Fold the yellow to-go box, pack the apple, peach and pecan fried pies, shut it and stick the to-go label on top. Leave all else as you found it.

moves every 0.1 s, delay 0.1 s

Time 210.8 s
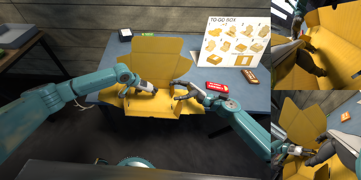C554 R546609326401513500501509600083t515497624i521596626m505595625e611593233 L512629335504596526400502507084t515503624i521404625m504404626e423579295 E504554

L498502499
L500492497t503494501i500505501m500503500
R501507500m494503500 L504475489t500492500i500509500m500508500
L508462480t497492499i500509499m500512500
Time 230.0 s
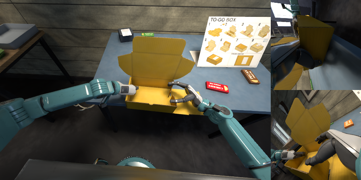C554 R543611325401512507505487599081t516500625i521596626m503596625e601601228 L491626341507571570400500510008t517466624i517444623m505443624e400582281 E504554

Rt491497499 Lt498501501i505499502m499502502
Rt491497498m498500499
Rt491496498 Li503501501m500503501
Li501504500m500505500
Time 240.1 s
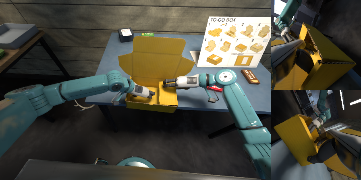C554 R546616337466584542406465495057t515511625i521584625m504582625e598596254 L508629331509592539401504513073t512498624i520410625m504410625e414578293 E504554

R495510498505508483500
R496511498506508484500
R497511498507508485500i500499500
R497508498507507488500
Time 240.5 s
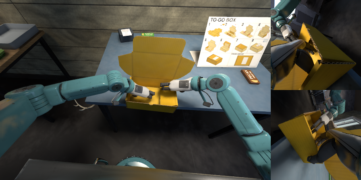C554 R545619336493585552401488505057t515511625i521582626m504582625e600597251 L508629331509592539401504513073t512498624i520410625m504410625e414578293 E504554

R499504500504504494500
Ri500500499
R501502502
hold
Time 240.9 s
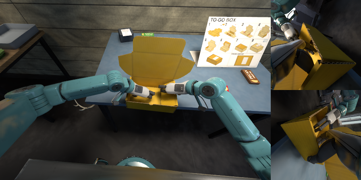C554 R544621336505582557401498511057t515511625i521582626m504582625e599599248 L508629331509592539401504513073t512498624i520410625m504410625e414578293 E504554

R501502502i500499500
R503504502500500499500t501507499i500495500m500498499
R505506503500500498500
R506509502i500495500m500497500
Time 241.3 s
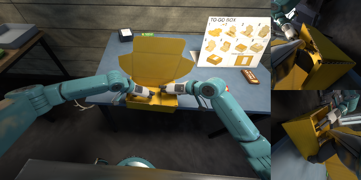C554 R545622336506582557401499511053t515514624i521582625m504582625e599599248 L508629331509592539401504513073t512498624i520410625m504410625e414578293 E504554

R506509502t500504500i500494500m500497500
R506509501t500504500m500497500
R505508501t500504500i500495500m500497500
R504507501t500504500i500495500m500497500
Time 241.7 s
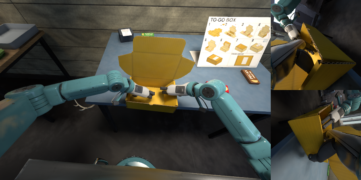C554 R547625336506582557401500511043t516519624i521577625m504578625e600598247 L508629331509592539401504513073t512498624i520410625m504410625e414578293 E504554

R504506501m500497500
R505505501t500504500i500495500m500497500
R505504501t500505499i500494499m500496500
R504502501t500506499i500494499m500496500
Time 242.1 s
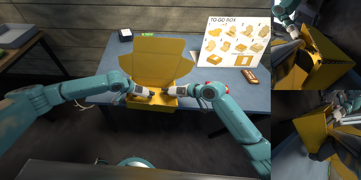C554 R549626336506582557401500511036t516523624i521573625m504574625e601598246 L508629331509592539401504513073t512498624i520410625m504410625e414578293 E504554

R504502501t500507499i500493499m500496500
R505502501t500506499i500491499m500497500
Rt500506499i500490499m500496500
R504502501t500506499i500488498m500495499
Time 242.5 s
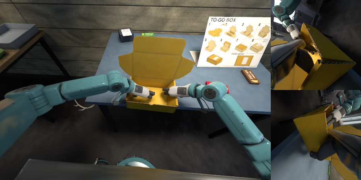C554 R550626336506582558401500511026t516531623i521573625m504571625e601598245 L508629331509592539401504513073t512498624i520409625m504410625e414578293 E504554

Rt500506499i500488498m500495499
Rt500507498i500487497m500494498
R504502501t500508498i499486498
Rt501509497i499486497
Rt501510497i499485497
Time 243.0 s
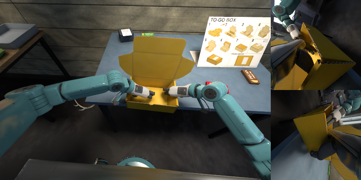C554 R550626336506582558401499511023t516533622i521572625m504569625e601598245 L508629331509592539401504513073t511497624i520409625m504410625e414578293 E504554

Rm501494498
Rt501511496i500484496
Rt501513496i500483496m500493498
Rt501513495i500483495m500493498
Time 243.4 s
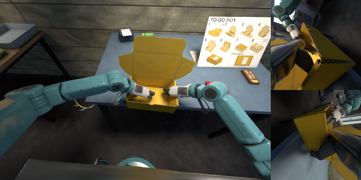C554 R550626336506582558401499511022t516533622i521571626m504569625e602598245 L508629331509592539401504513073t511497623i520409625m504410625e414578293 E504554

Rt501514495i500482495
Rt501515495
Rt501516494i499482495m500493498
Rt502518494i499480495m500491498
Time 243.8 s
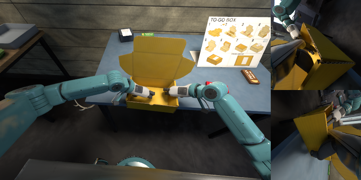C554 R550626336506582558401499511020t516534622i521570625m504568625e602598245 L508629331509592539401504513073t511497623i520409625m504410625e414578293 E504554

Rt502519493
Rt502520492i500481494m501492498
Rt502522491i499482494m501492498
Rt502520492
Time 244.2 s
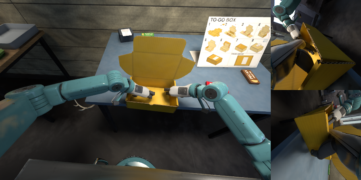C554 R551627336506582558401500511010t516537622i521563625m504563624e602598245 L508629331509592539401504513073t511497623i520409625m504410625e414578293 E504554

Rt502518493i499487496
Rt503520491i500488496
Rt503523489i500487495m500495498
Rt503524488i499486494
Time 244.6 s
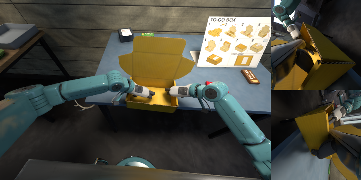C554 R551627336507582557401501511004t516539622i521558624m505559623e602598245 L508629331509592539401504513073t511498623i520409625m504410625e414578293 E504554

Rt504527486i499483493m500492497
Ri499482493
hold
Rt504528486
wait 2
R499503500506500500500
R498504500512500499500
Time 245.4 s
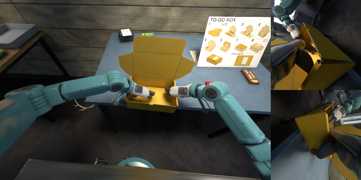C554 R551627336507581558401500511004t516540622i519558624m505558624e602598245 L508629331509592539401504513073t511498623i520409625m504410625e414578293 E504554

R498506499514499498500
R499508499515499498500
R499510499512499499500t502528486i500481491m500492496
R499511499509498499500
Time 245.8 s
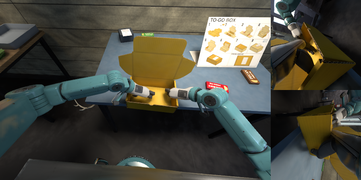C554 R551626336509573568401500513004t518539622i519557624m505558624e602599240 L508629331509592539401504513073t511497623i520409625m504410625e414578293 E504554

R499512500
hold
hold
hold
hold
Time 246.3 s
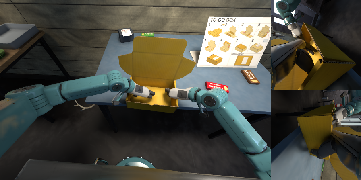C554 R551626336509573568401501513004t517538623i517556624m504557624e602599240 L508629331509592539401504513073t511497623i520409625m504410625e414578293 E504554

R500511500
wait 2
Rt501515494i502490496m500496498
Rt500499500i500499500m500499500
Ri500501500m500501500
Ri499501500
R501509499504498500500
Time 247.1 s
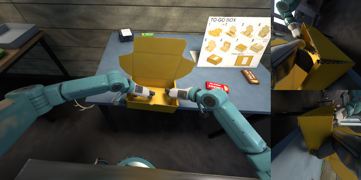C554 R551626336509572569401500513007t518535623i517557624m504557624e602599239 L508629331509592539401505513073t511497623i520408625m504410625e414578293 E504554

R500506500496498501500t499501499i499501500m500502500
R500502501491498501500t499494500i500507501m500507501
R501497503491499502500t499490501i501510501m500509501
R500489503491499502500i501507501m500506501
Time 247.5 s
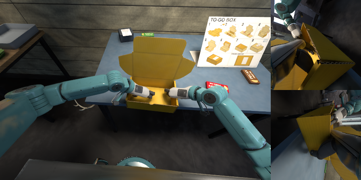C554 R550626335508578562401501511011t517534623i517559624m504560624e602598243 L508629331509592539401504513073t511497623i520409625m504410625e414578293 E504554

R500480503490499502500t499490501i502510501m500509501
R500480503492500501500t499493500i502508500m500508500e499494517
Ri503507500m500507500
Rt500497500m500503500
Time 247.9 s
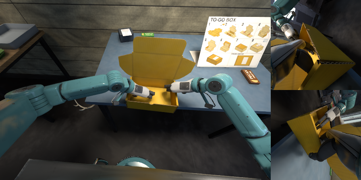C554 R550620336506586551401500511034t515522624i519571625m504571625e602595250 L508629331509592539401504513073t511497623i520409625m504410625e414578292 E504554

R500501501
hold
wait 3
R501502500499500500500
hold
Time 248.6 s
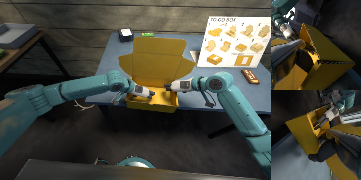C554 R550619336506586550401500511040t515519624i521574625m504574625e602595251 L508629331509592539401504513073t511497623i520409625m504410625e414578293 E504554

hold
hold
R504484498498498504500t500494500i500506500m500506500
R508467494495497508500t500492500i500508500m500508500
R510458492494497509500
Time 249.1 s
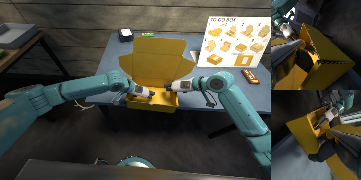C554 R551617335503587549401498510042t515518624i521575625m504575625e603594251 L508629331509592539401505513073t511497623i520409625m504410625e414578292 E504554

R512459491494497509500
R524472491497496509500
R537487492499496508500
R545496493500497508500e514495481
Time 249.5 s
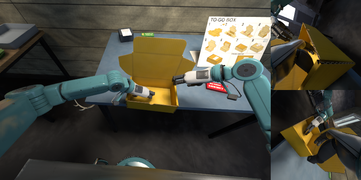C554 R557601330490590543401486506056t515512624i521582625m504582625e610588252 L508629331509592539401505513073t511497623i520409625m504410625e414578292 E504554

R547498497501497508500
R546501507501496508500
R543504520500496507500
R535505533500497507500
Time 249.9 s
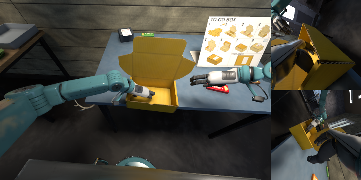C554 R576599329476587543403474500056t515511624i521582625m504582625e614585246 L508629331509592539401504513073t511497623i520409625m504410625e414578293 E504554

R524506541501497507500
R506506543501497507500
R490507539501497507500
R479508527501497507500
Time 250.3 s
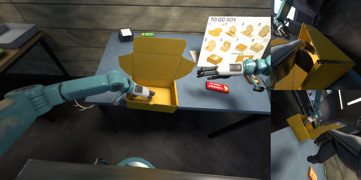C554 R585601344464583542408462495056t515511624i521582625m504582625e609581263 L508629331509592539401504513073t511497623i520409625m504410625e413578292 E504554

R473508514501497506500
R471505504
R473502499500500501500
R485501490
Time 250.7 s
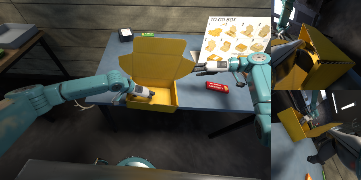C554 R575603351455579542411455490056t515511624i521581625m504582625e602582270 L508629331509592539401504513073t511497623i520409625m504410625e414578292 E504554

R497501482i501501500
R499501476
R495501474i501502500
R488501475
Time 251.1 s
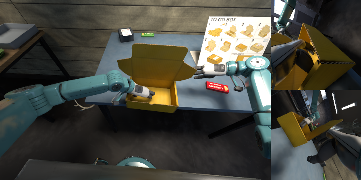C554 R571603344455579542411454491056t515511624i521582625m504582625e604587262 L508629331509592539401505513073t511497623i520409625m504410625e413578292 E504554

R481501478
R475501484
R472501490
R472501496
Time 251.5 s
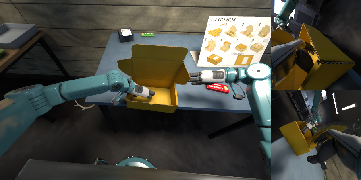C554 R564603335455579542411455491056t515511624i521582625m504582625e605592253 L508629331509592539401505513073t511497623i520409625m504410625e413578293 E504554

R478501500
R501499503i500499500m500504500
R526497503m500505501
R542496502
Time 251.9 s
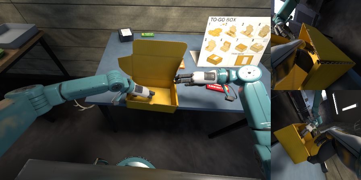C554 R557603334455579542412454491056t515511624i522583625m504580625e603594252 L508629331509592539401505513073t511497623i520409625m504410625e414578293 E504554

R543496501
R528498501m500499500
hold
R501501502
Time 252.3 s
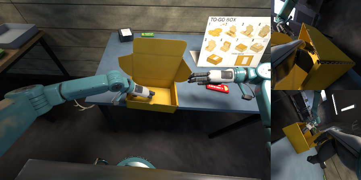C554 R572601334454579542412454490057t515511624i522582625m504584626e607590253 L508629331509592539401505513073t511497623i520409625m504410625e413578293 E504554

hold
R501501498t500497500i500503500m500502499 L497509500
R502498482500500499500t500492500i500508500m500508499 L497503500
R500495466500501497500t500487500i500513500m500513500e514501465 L497494501t504495501i501506500m500503500
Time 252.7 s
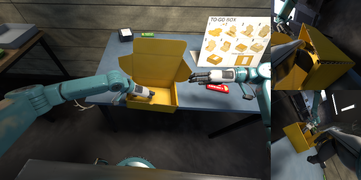C554 R573601334455579542412454491057t515511624i522583625m504583625e608589252 L508629331509592539401504513073t511497623i520409625m504410625e413578292 E504554

R483493464500502494500t500484500i500516500m500516500e512501464 L497478501500501499500t504485501i501514500m500507500
R463492473500502492500t500483499i500516499m500517500 L497462502500501497500t503472498i500520499m500512499
R450493488500503491500 L492455505500501497500t503463493i499525497m500515498
R446496500500503490500m500506500 L486455508500502497500t500506500i500496500m500501500
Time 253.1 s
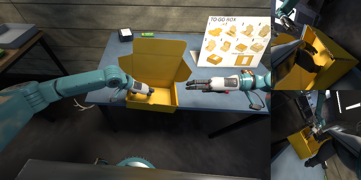C554 R566599321463582543408462493093t515493624i522602625m504601625e612590239 L507620331511592538401506514049t515483624i521421625m504416625e411574294 E504554

R446501506500503490500 L476460512500502497500
R453505508500503491500 L471470513500501497500
R473504505 L481485508
Li500499500
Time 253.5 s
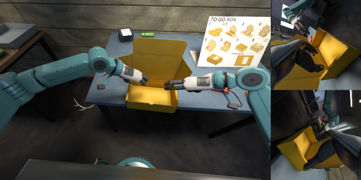C554 R545599321478587544403476498096t515487623i522606624m504607625e608592247 L498603335516591538402510516052t515486624i521419625m504418625e403566293 E504554

hold
R500500500500500500500 L500500500
R497501501 L498499501
R493504502500500499500 L495497502500501500500
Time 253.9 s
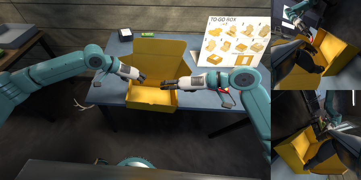C554 R543599322479587544403477498096t515487623i522606624m504607625e607592248 L496602336516591538402511516056t515489624i521418625m504418625e401565293 E504554

R481514506500501495500 L483493508500501499500
R468525510500503491500 L471489512499501497500t500503500i500497500m500497500
R462532512500504489500 L476487509494500493500t500506500i500495500m500495500
R464536512500504490500 L489485503489500489500t500505500i500495500m500495500
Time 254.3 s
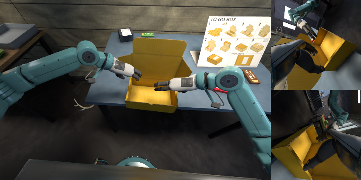C554 R535605324486588545401484500096t515487623i522606624m504607625e601595252 L489599339518591538402512517057t515489624i521417625m504417625e397563291 E504554

R469538512501502492500 L497483501486499487500
R471537511501501495500 L497482502486499487500
R475532510 L496482504486499487500
R481527508500501499500 L497481506486499487500
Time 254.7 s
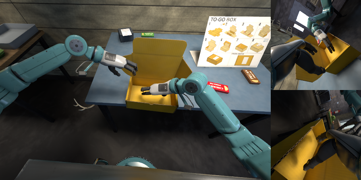C554 R522620329498589545400496503096t515487623i522606624m504607625e589600257 L487592339534591522406532512066t515494624i521412625m504412625e395564289 E504554

R490524504 L497482509486499487500
R497520501 L497483511486499487500
R500512500e497504494 L497484512486499487500
Rt502502501 L497485513486499487500
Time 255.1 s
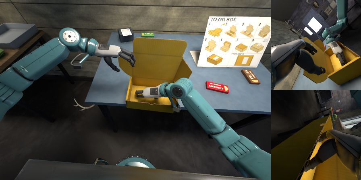C554 R516629332499589546400496504096t513486622i521606624m504607625e584602258 L486584342552586504414552502066t515494624i521412625m504412625e397567289 E504554

L497486515485499487500
Rt504503501 L497487515486499488500
Rt505503502 L497487515486498488500
Rt506504502i502501500 L498488515486498487500
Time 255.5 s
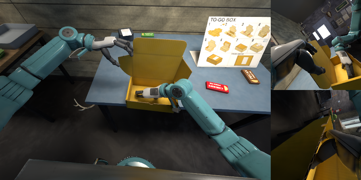C554 R516629331499589546400496504096t512485622i520606624m504607625e584603257 L485577347567573488426566489066t515494624i521412625m504412625e402569292 E504554

L501490514486499487500
Rt507504502i503501500 L504492512486499487500
L505496511486499487500
Rt507505502 L506499509486499487500e520515501
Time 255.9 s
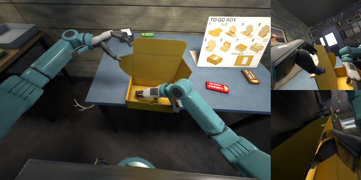C554 R516629332499589546400497504096t513486622i520606624m504607625e584602257 L486571352580555476440575473066t515494624i521412625m504412625e409571294 E504554

Rt507505502i503500500 L507501508486499488500e521518498
Rt508505502 L507503506487499489500e520517497
L508503504492499493500e515511497
L511502502e511506499
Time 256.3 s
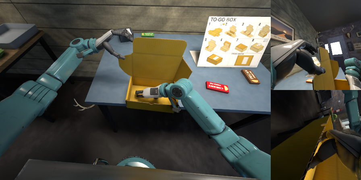C554 R516629332499589547400497504096t514486622i521607624m504607625e584602257 L489570354588534468454578457066t515494624i521412625m504412625e417578294 E504554

Rt508506502 L524501499
L534502497502500500500t500498500i500502500m500502500
Ri503499501 L526501496508500499500t500495500i500503500m500501500
Rt509507502 L510500496515499498500t500498500m500502500
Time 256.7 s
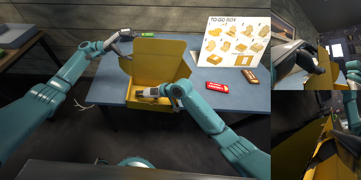C554 R516629332499588547400497504096t514486622i521607624m504607625e584602257 L498571354589531468456578455066t515494624i521413625m504412625e424580294 E504554

L500500497519499498500t500495500i500503500m500502500
L499501498520500498500t501488499i500508500m500505500
Rt509508503 L499501498519501497500t500498500i500502500m500504500
Ri502499501 L499501498519500497500t500492500i500507500m500503500
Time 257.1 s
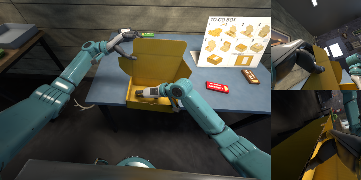C554 R516629332499588547400497504096t515486622i522606624m504607625e584602257 L500571352590536477459588476057t516488624i521416625m504415625e426581294 E504554

L500500498519500498500t499486498i500511499m500505499
Rt509508503 L500500498520501498500t498488499i501510500
Rt509508503 L500501497520501497500t496494499i501507500m500502500e501497503
L499501496520501497500t495500500i501504500m500499501
